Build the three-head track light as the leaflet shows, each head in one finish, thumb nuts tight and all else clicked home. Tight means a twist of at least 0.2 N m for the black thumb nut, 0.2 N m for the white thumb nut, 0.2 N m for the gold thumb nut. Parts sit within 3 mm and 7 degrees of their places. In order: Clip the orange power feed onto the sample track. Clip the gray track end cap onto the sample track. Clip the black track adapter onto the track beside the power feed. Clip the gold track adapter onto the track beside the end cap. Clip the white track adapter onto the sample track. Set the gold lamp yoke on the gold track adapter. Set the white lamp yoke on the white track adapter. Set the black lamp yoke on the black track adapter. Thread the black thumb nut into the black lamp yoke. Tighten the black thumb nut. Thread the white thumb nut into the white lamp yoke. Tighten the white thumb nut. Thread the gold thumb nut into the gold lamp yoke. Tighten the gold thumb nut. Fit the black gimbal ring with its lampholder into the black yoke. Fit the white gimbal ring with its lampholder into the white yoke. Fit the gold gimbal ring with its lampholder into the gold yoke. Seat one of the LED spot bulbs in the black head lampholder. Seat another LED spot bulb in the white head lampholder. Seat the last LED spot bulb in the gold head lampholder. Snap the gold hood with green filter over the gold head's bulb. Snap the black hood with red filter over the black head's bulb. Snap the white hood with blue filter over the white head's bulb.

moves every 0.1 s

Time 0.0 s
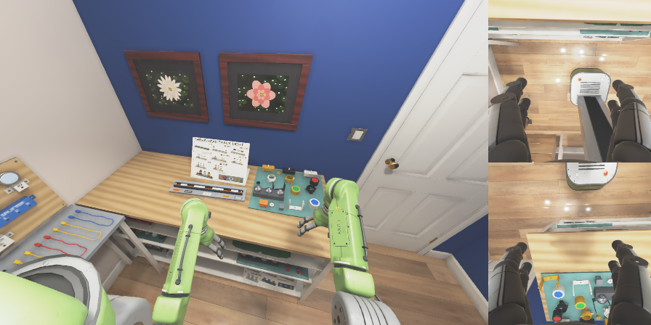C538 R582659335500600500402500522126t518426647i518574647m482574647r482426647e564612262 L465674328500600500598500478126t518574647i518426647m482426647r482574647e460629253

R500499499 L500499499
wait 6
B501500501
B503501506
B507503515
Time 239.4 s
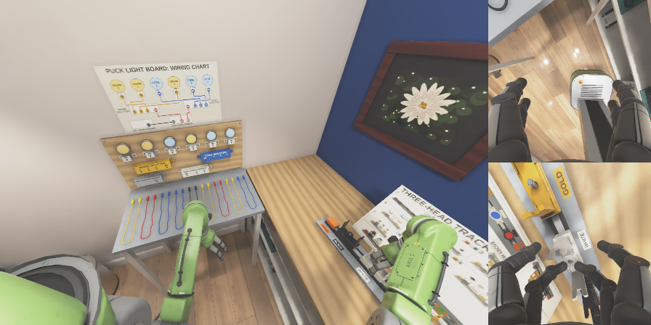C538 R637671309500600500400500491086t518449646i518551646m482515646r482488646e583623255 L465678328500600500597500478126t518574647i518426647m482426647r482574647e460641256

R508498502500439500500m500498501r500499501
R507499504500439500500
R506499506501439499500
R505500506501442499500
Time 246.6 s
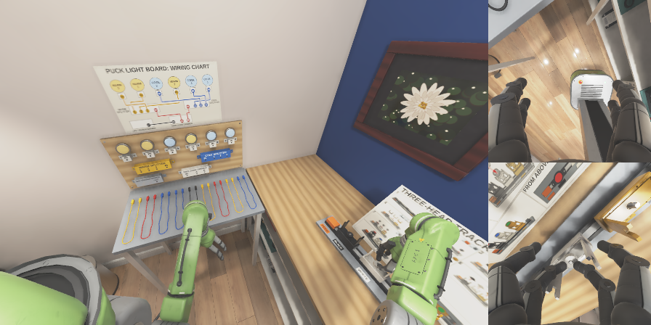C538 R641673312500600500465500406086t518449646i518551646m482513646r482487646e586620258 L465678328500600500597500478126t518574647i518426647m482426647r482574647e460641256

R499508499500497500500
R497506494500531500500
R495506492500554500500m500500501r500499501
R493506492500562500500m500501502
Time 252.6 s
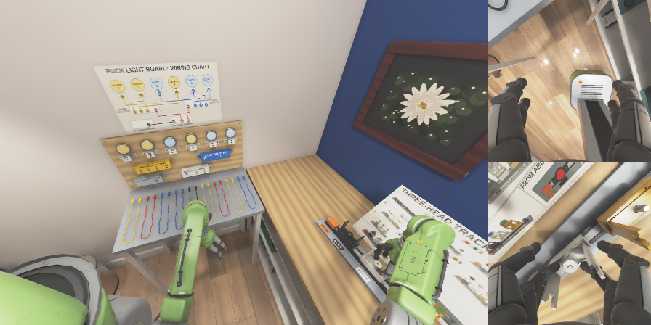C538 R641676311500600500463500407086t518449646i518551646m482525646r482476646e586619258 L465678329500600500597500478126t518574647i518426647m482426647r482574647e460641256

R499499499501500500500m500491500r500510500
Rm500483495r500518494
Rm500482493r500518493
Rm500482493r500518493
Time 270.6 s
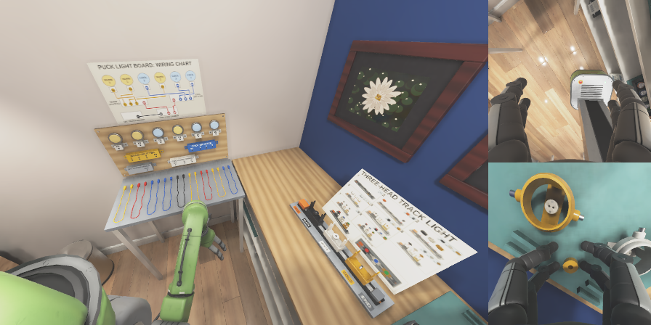C538 R703691248500600500414500551033t518476646i518525646m482523647r482476647e630606238 L465678329500600500597500478126t518574647i518426647m482426647r482574647e460641256

Rm500496500r500504500
Rm500496500r500504500
Rm500496500r500504500
Rm500496500r500504500
Rm500495499r500504499
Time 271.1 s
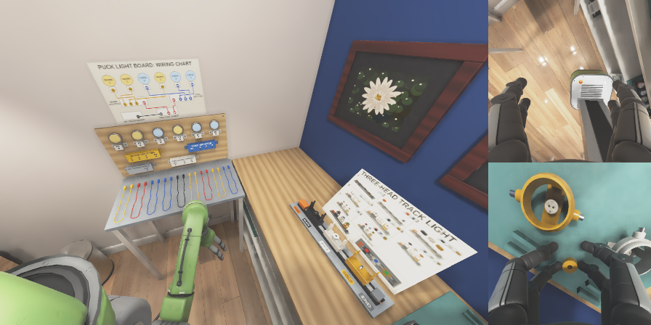C538 R703691248500600500414500551033t518476646i518525646m482520647r482480647e630607238 L465678329500600500597500478126t518574647i518426647m482426647r482574647e460641256

Rm500495499r500505499
Rm500495499
hold
hold
R498490500
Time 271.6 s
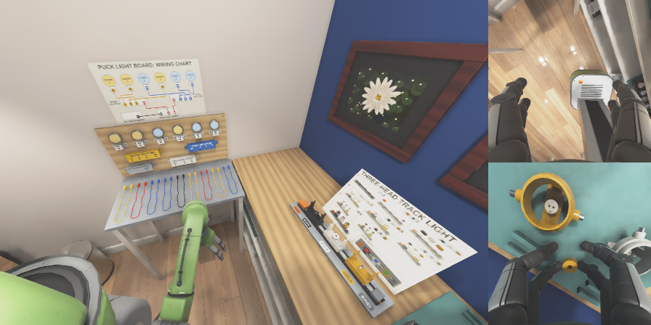C538 R703691248500600500414500551033t518476646i518525646m482519648r482481647e630606238 L465678329500600500597500478126t518574647i518426647m482426647r482574647e460641256

R498481500
R498477499
R498478499
R498478499
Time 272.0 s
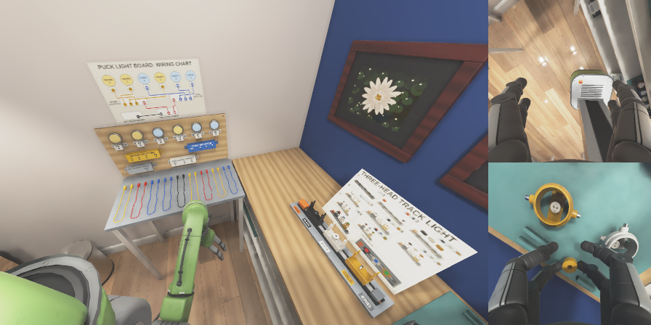C538 R703682248500600500414501551033t518476646i518525646m482519648r482481647e627608238 L465678329500600500597500478126t518574647i518426647m482426647r482574647e460641256

R498480499
R499487499
hold
hold
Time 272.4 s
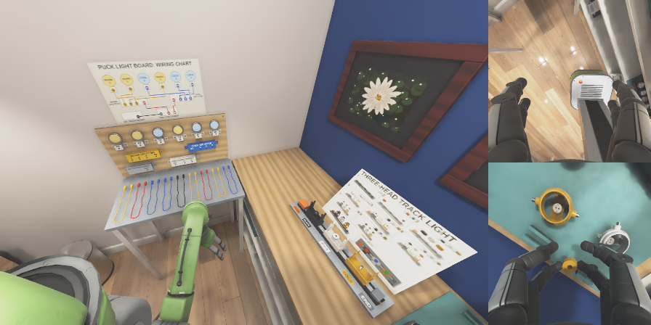C538 R703678248500600500414500551033t518476646i518525646m482519648r482481647e627608238 L465678329500600500597500478126t518574647i518426647m482426647r482574647e460641256

hold
R498498500t500492501i500505501
Rt500490501i500507501
Rt500490501
Rt500490501i500507501
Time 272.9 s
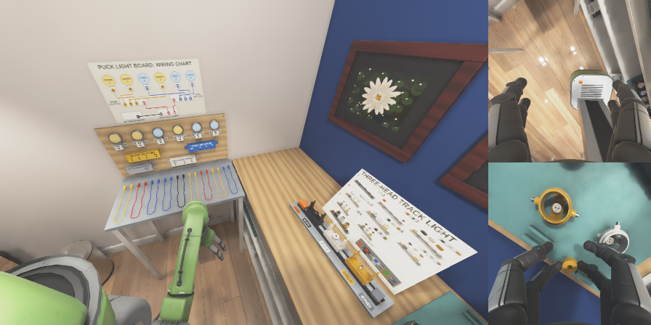C538 R703678248500600500414500551048t518466647i518530647m482519648r482481647e627608238 L465678329500600500597500478126t518574647i518426647m482426647r482574647e460641256

Rt500490500i500507501
Rt500491500i500507501
Rt500492499i500507500
hold
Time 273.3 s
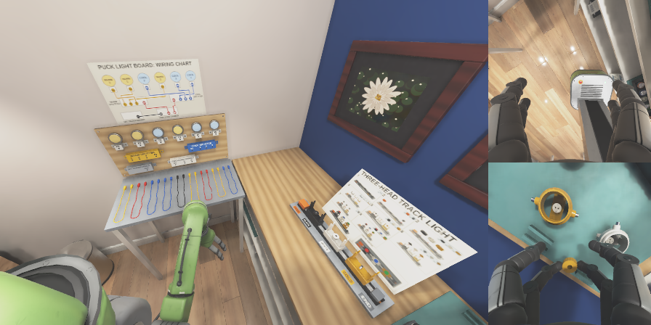C538 R703678248500600500414500551068t518454648i518538648m482519648r482481647e627608238 L465678329500600500597500478126t518574647i518426647m482426647r482574647e460641256

hold
hold
R493492503501497500500
R487485508501493500500
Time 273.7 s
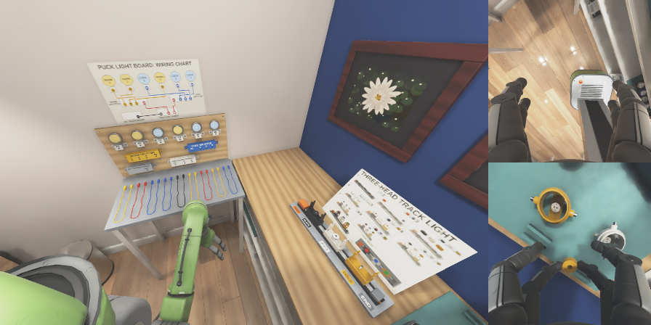C538 R702676249500600501413500549073t518452647i518541648m482519648r482481647e626608238 L465678329500600500597501478126t518574647i518426647m482426647r482574647e459641256

R480480513500489500500
R473478519500485500500
R467476524500481501500
R463475527499478501500
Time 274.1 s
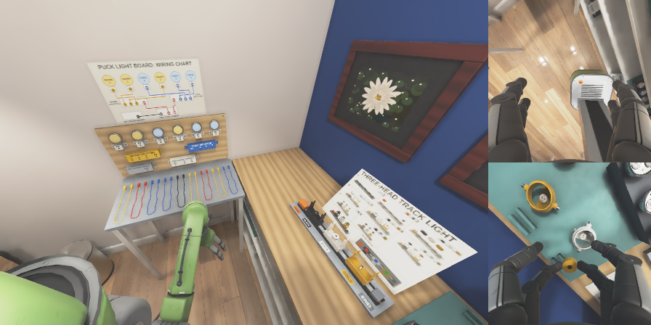C538 R691667258501600501404500527074t518452647i518541648m482519648r482481647e617613241 L465678329499600500597501478126t518574647i518426647m482426647r482574647e460641256

R461474529499476501500
R460475529500474501500
R461475529500472501500
R461475528500471501500
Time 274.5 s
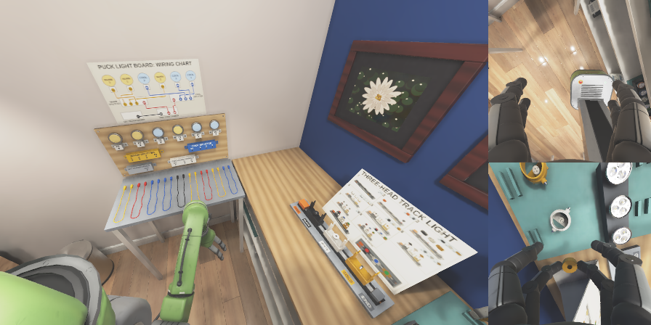C538 R675657270501600500401501489074t518452647i518541648m482519648r482481647e605613245 L465678329499600500597501478126t518574647i518426647m482426647r482574647e460641256

R461474529500471502500
R460476529500471502500
R460482529499470501500
R459489530499470501500
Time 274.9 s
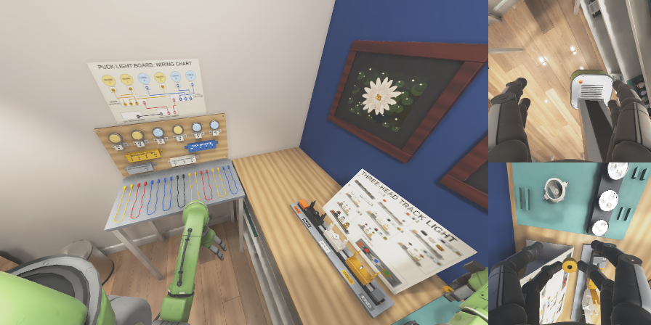C538 R659648283501600500414501449074t518452647i518541648m482519648r482481647e594608248 L465678329499600500597501478126t518574647i518426647m482426647r482574647e460641256

R458498531500471501500
R457505532500472501500
R457509532500473501500
R457509532500474501500
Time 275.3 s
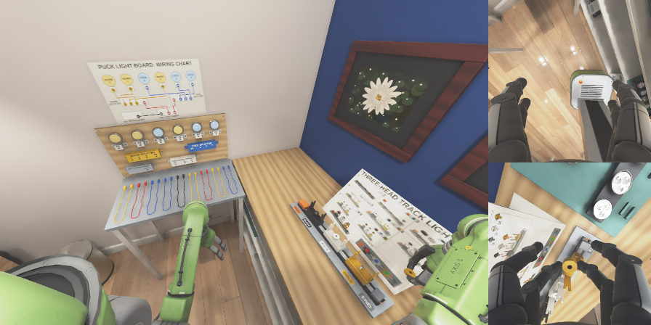C538 R641650296501600500441500419074t518452647i518541648m482519648r482481647e584609250 L466678329500600500597501478126t518574647i518426647m482426647r482574647e460641256

R457510531500476501500
R459511530500478501500
R468515523501482501500
R477520516501486501500
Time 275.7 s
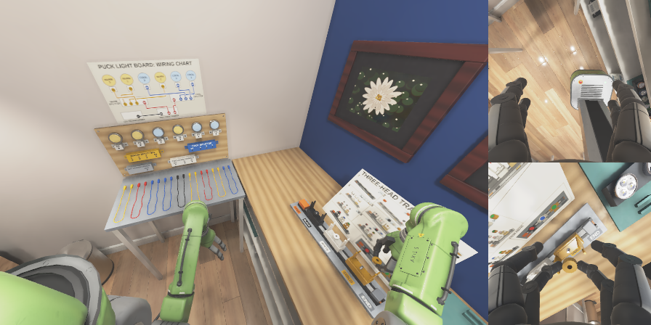C538 R626656308500600500467500406074t518452647i518541648m482519648r482481647e577611252 L466678329500600500597500478126t518574647i518426647m482426647r482574647e460641256

R488525508500491500500
R494528503500496500500
R498525500
R499519499
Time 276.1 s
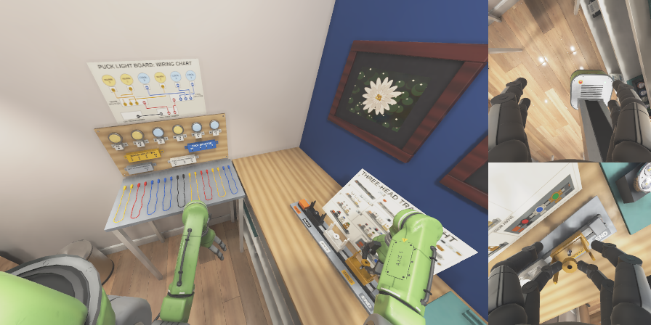C538 R624667309500600499473499404074t518452647i518541648m482519648r482481647e575618252 L465678329500600500597500478126t518574647i518426647m482426647r482574647e460641256

R500510499501500500500
hold
hold
hold
R500502499
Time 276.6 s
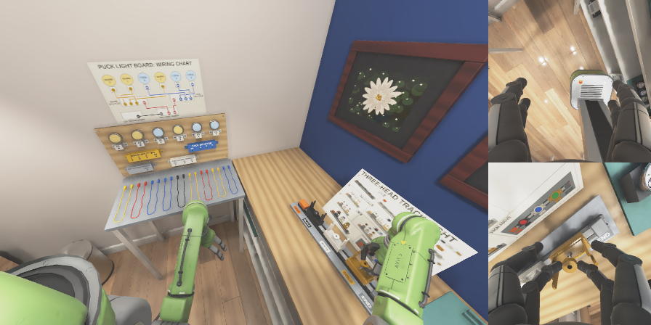C538 R624669309500600500473500404074t518452647i518541648m482519648r482481647e575619251 L466678329500600500597500478126t518574647i518426647m482426647r482574647e460641256

R500504499
R500505499
R500505499
R500507499
